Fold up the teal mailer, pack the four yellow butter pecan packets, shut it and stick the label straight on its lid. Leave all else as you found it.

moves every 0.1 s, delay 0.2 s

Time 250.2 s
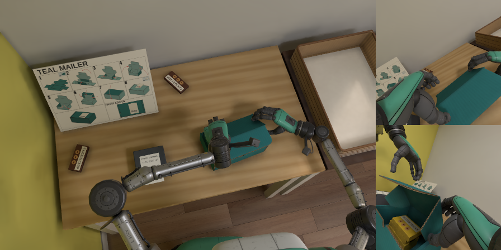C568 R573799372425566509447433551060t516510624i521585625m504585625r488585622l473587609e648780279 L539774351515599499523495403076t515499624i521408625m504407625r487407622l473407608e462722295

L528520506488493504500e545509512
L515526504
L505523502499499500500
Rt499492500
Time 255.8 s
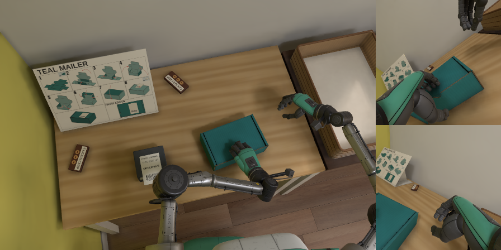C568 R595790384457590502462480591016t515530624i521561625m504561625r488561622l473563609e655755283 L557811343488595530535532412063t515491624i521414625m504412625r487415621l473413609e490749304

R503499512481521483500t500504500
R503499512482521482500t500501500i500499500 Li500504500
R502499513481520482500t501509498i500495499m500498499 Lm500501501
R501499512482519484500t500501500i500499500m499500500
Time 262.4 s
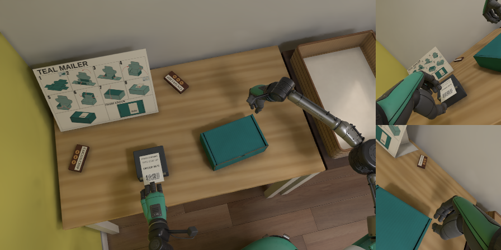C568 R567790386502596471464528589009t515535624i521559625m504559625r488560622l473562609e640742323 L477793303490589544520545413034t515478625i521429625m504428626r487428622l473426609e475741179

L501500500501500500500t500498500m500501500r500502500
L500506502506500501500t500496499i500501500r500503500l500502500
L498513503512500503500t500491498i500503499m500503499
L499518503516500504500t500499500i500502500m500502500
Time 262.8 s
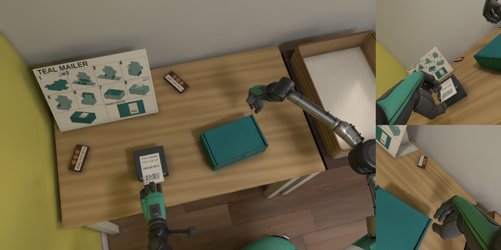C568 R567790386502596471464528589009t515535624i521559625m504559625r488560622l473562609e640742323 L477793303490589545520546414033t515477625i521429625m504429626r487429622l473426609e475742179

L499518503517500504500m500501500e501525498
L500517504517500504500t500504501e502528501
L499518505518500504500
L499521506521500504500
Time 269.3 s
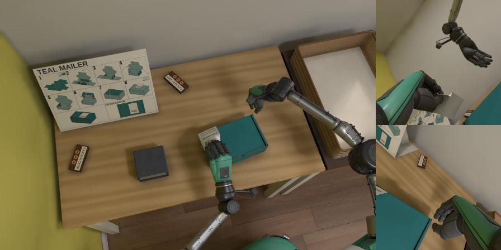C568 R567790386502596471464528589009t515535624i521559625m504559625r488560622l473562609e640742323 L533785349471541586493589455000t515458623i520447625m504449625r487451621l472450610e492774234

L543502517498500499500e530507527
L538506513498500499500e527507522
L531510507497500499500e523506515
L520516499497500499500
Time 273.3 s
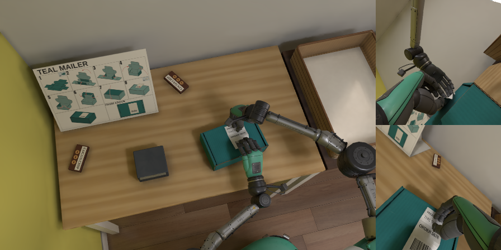C568 R550804372502596472464527589009t515535624i521558625m504559625r488560622l473562609e633748322 L559802354472550582495585447013t516467624i520440625m504439625r487440621l472440610e509782244

L504498489t500502500i500494500
L503496484499499499500
L497495483499498498500
Ri500505502 L481495488500495495500
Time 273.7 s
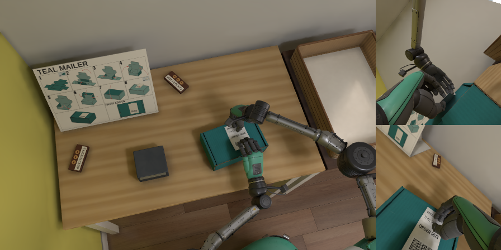C568 R550804372502596472464527589009t515535624i521559625m504559625r488560622l473562609e633748322 L560801351472550582496585447024t515473624i521435625m504435625r487434621l473431610e507783243

L460496494500492491500e481498485
L447497499500491489500e478495484
Rm500504502 L445498501500491489500e480495483
L457501500500492492500e487498486
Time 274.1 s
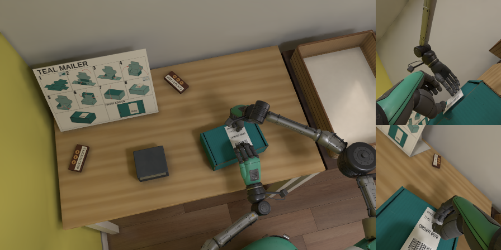C568 R550804372502596472464527589009t515535624i521559626m504560625r488560622l473562609e633748322 L550800346471553580507585447024t515473624i521434625m504434625r487434621l473431610e501782237

L474506500499495495500
Ri501506501 L488511500
L496514501500499499500
L499512501
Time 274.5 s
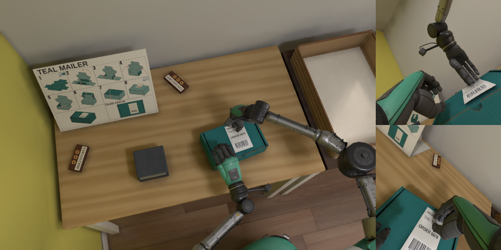C568 R550804372502596472464527589009t515535624i521559626m504560625r488560622l473562609e633748322 L535801346469556577520583448024t515473624i521434625m504434625r487434621l473431610e497782233

L501507501
hold
Ri500505501 Lt500501501
Lt500502501
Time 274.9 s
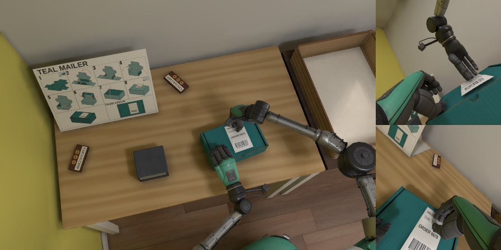C568 R550804372502596472464527589010t515535624i521560625m504560625r488560622l473562609e633748322 L534804346469556577521583449022t515471624i521434625m504434625r487434621l473431610e498784233

R500503500 Lt500503501
R500494500
R501485498m500503502 Lt500504501
R507487486i500500501
R512496474i500496499m500497498 Lt500505501
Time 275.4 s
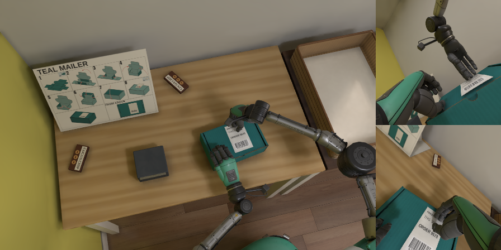C568 R550802372503596471464528589014t515535624i521564626m504563627r488560622l473562609e633747322 L535804346469556577521583448022t515470624i521434625m504434625r487434621l473431610e498784233

R511506476i500495499
R506510488 Lt500506501
R501512497m500499500
R499512500m500499500e500501500 L499501500
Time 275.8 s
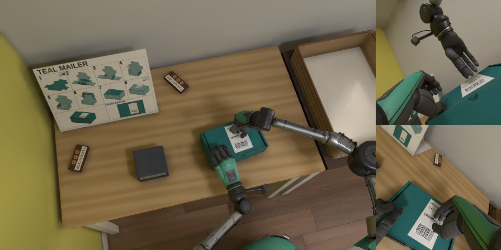C568 R554803364502596472464527589010t515535624i521560626m504560625r488560622l473562609e641747323 L535804346469556577521583448022t515471624i521434625m504434625r487434621l473431610e498784233

R500508500 Lt501506501
Lt500507501
hold
Ri500502501m500502501 Lt500507501
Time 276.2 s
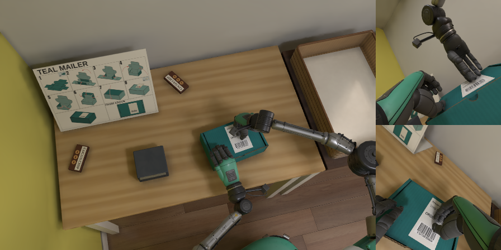C568 R554805364502596472464527589008t515535624i521558625m504558625r488560622l473562609e641747323 L534804346469556577521583449023t515471624i521434625m504434625r487434621l473431610e498784233

Ri500503501 Lt500507501
R502503494 L500502500
R505504486 L500503500t499508501
R508504478m500502501 L500504500
R510504475i500503500
R508504476
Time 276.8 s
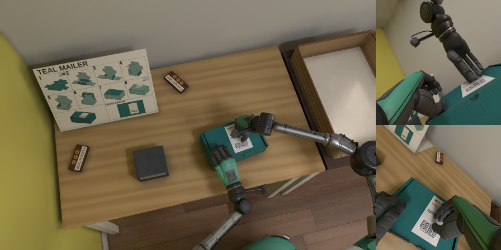C568 R555805360502596472464527589009t515535624i521559625m504559625r488560622l473562609e644747323 L534804346469555577521583449022t515471624i521434625m504434625r487434621l473431610e498784233

R505504477 Lt499510501
R498503480i500502501
R489503485i500501501 Lt499511502
R482503492499500500500
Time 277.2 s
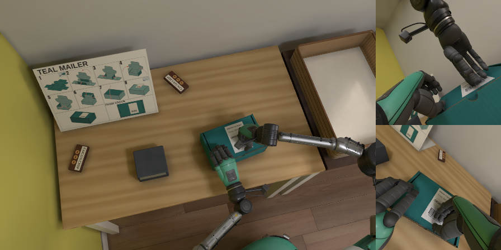C568 R558805351502596472464527589010t515535624i521560625m504559625r488560622l473562609e649747322 L534804346469555577521583449022t515471624i521434625m504434625r487434621l473431610e498784233

R480503499
R483502508e481498500 Lt500512501
R487502516
R490502523m499504502 Lt499512501
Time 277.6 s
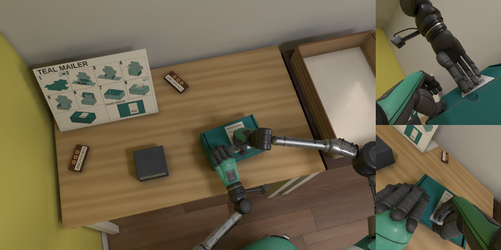C568 R551805350502596471464527589008t515535624i521557625m504558625r488560622l473562609e642747323 L534804346469555577521583449022t515471624i521434625m504434625r487434621l473431610e498784233

R491503525i501504501
R492502526 Lt499512502
R491502525m500505502 Lt499513502
R492503525i500506502
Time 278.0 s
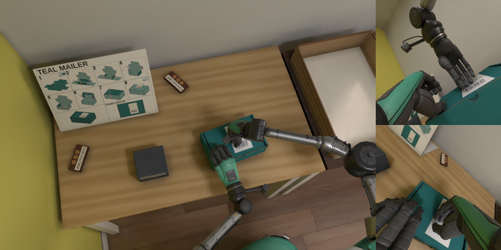C568 R547805359502596471464528589008t515535624i521557625m504558625r488560622l473562609e636747322 L534804346469555577521583449023t515471624i521434625m504434625r487434621l473431610e498784233

R492503525
R497503523m500506502
R504503519i501507502m500506503 Lt498513501
R514504514
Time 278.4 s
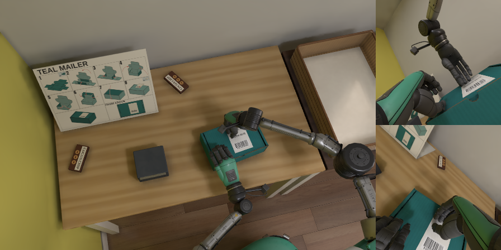C568 R544805368502596471464528589008t515535624i521557625m504558625r488560622l473562609e628748321 L534804346469555577521583449023t516472624i521434625m504434625r487434621l473431610e498784233

R522504511i501507502 Lt498514501
R521504508
Ri500506501m499505502
R505505502
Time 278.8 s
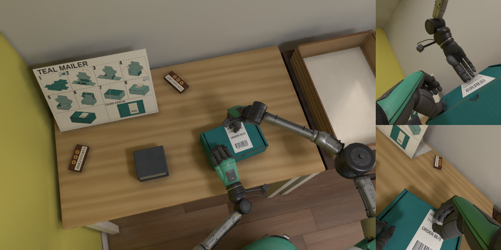C568 R550804372501596472464527589010t515535624i522560626m504560626r488560622l473562609e633748322 L534804346469555577521583449023t515472624i521434625m504434625r487434621l473431610e498784233

Ri499505501
hold
R502504501i500504501 L500503500t497515501
R502497502e500494501 L500496500
R502489502i500503501m500504501 L500488500
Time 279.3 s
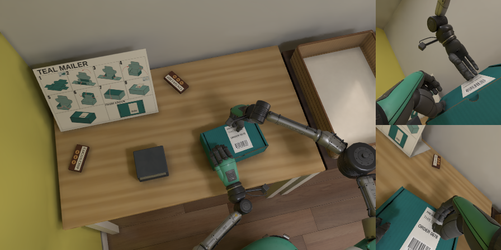C568 R551804372502596472464527589011t515535624i521561626m504560626r488560622l473562609e633748322 L534804346469555577521583449023t515472624i521434625m504434625r487434621l473431610e498784233

R502481502i500501500 L498482500499500500500t498512501
R506476500t500497500m501500499r500503500l500503500 L493476500497500499500t499511500i500495500m500495500r500495500l500496500e491486500
R522473500t500491500i500504499m500505499r500508500l500508500 L477470497490500497500t501501499i500492500m500492500r500492500l500492500e480475494
R541469501t500486500i500510499m500510499r500513500l500510500 L460464495483499494500t502495499e471465487
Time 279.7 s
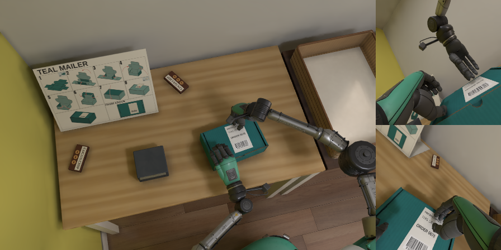C568 R552798373502596471464527589014t515534624i521563626m504564627r488561622l473563609e635745322 L533798346469557576522582447039t513487625i521433625m504433625r487433621l473430610e496781233

R555466502t500488500i500510499m500510499l500511500 L446460494478499492500t502493499e468457482
R560465503t500492500i500507500r500507500l500508500 L446460494477500491500t501495500e472456483
R562465503 L464473495484500493500
R559467502 L486490497
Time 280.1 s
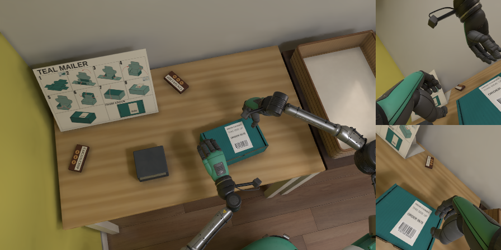C568 R568787374502596472464527589036t515521624i521572625m504573625r488573622l473574610e652740322 L518786344474575561528566431041t514482624i521426625m504426625r487426621l473423610e484766227

R539478502
R517491501
R502500500499500499500
R499500500 L499501500
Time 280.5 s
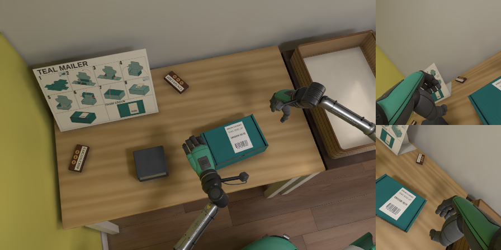C568 R587776374502596472464527589040t515519624i521574626m504574625r488575622l473577610e665738319 L512781342478582553531558424040t515481624i521426625m504426625r487426621l473423610e483763226

hold
hold
hold
hold
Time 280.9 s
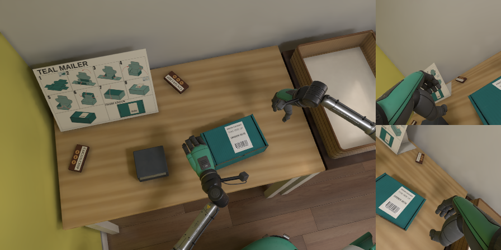C568 R587776374502596471464528589040t515519624i521574626m504574625r488575622l473577610e664738319 L511781342478582553531557424040t515481624i521426625m504426625r487426621l473423610e483763226

hold
hold
hold
hold
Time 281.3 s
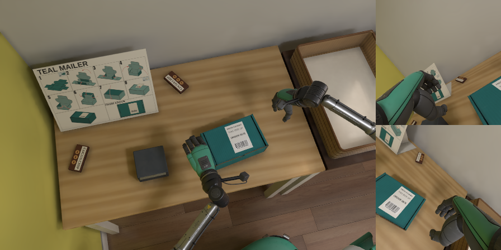C568 R587776374502596471464528589040t515519624i521574626m504574625r488575622l473577610e664738319 L512781342478582553531557424040t515481624i521426625m504426625r487426621l473423610e483763226

hold
hold
hold
hold
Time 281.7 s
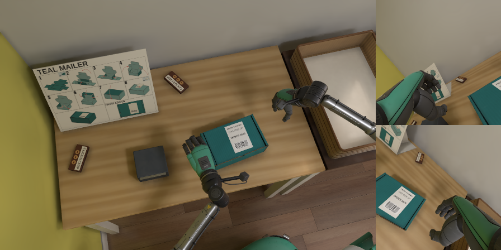C568 R587776374502596471464528589040t515519624i521574626m504574625r488575622l473577610e664738319 L512781342478582553531558424040t515481624i521426625m504426625r487426621l473423610e483763226

done
